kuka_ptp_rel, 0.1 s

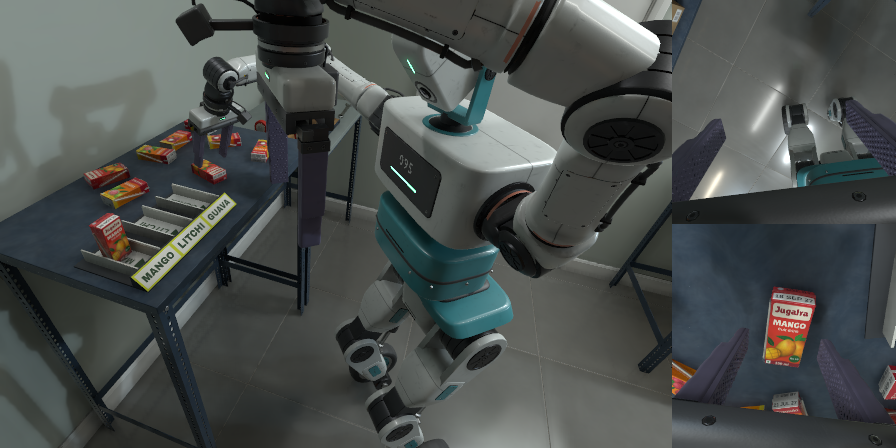R joints 129 68 -124 101 -96 89 -93, 479 -465 67, 18 -29 -94, 84 54 0, 73. L joints 154 22 -125 77 -34 102 -138, 412 157 313, 0 0 -100, 0 -100 0, 128. Torso joints 328. Base. Camera 512 524 573, -32 -73 -61, -93 35 6

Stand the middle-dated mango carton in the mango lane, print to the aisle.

R: PTP_REL {A1 -0.08, A2 -0.16, A3 0.02, A4 -0.16, A5 0.05, A6 -0.06, A7 -0.01}
